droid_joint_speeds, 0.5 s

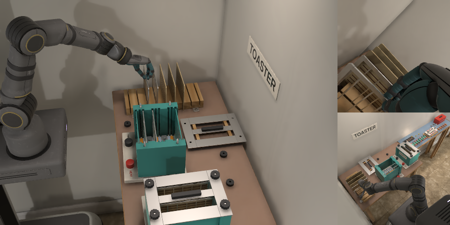R joints 11 13 47 117 -77 34 93, 492 201 135, 20 0 -98, 98 -1 20, 0, tips 13 35 104, 18 45 105, 3 46 105. Torso joints 530. Base. Camera 367 -1020 1009, 13 75 -65, 99 -17 0

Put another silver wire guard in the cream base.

[0.04, -0.06, 0.03, -0.03, 0.15, -0.01, -0.14, 1.00, 0.009, 0.032, -0.036, -0.004, -0.025, -0.021, 0.000, -0.015, -0.010, 0.000, 0.000, 0.000, 0.000]
